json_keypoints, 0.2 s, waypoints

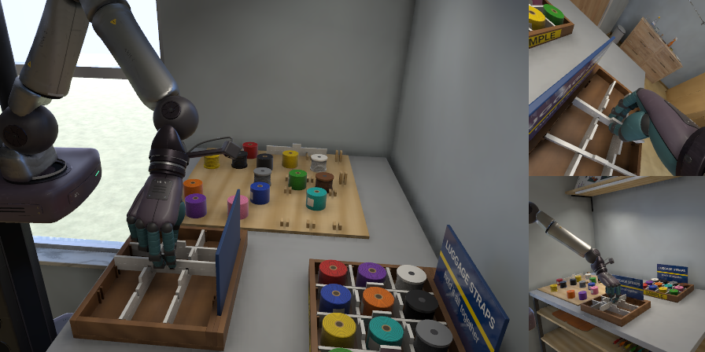R 424 -303 53, -4 -2 -100, -10 -100 2, 2, tips 15 37 125, 24 54 125, 7 54 126, -10 41 61, -21 39 55. Base. Camera 576 -857 455, 1 91 -41, 100 0 2
{"arm": {"points": [428.9, -300.8, 172.8, 425.5, -292.3, 52.6, 423.4, -314.0, 53.1], "thumb": [14.7, 37.1, 124.7], "index": [24.2, 53.9, 125.4], "middle": [6.7, 54.1, 125.9], "ring": [-10.2, 41.4, 60.7], "little": [-20.9, 38.7, 55.3]}, "base": [0.0, 0.0, 0.000]}

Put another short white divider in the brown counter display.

{"arm": {"points": [429.0, -300.0, 168.3, 425.3, -293.1, 48.1, 423.4, -313.0, 48.7], "thumb": [14.8, 41.7, 123.4], "index": [23.7, 51.8, 124.7], "middle": [6.4, 51.2, 124.7], "ring": [-10.4, 41.6, 60.4], "little": [-20.8, 39.4, 55.3]}}
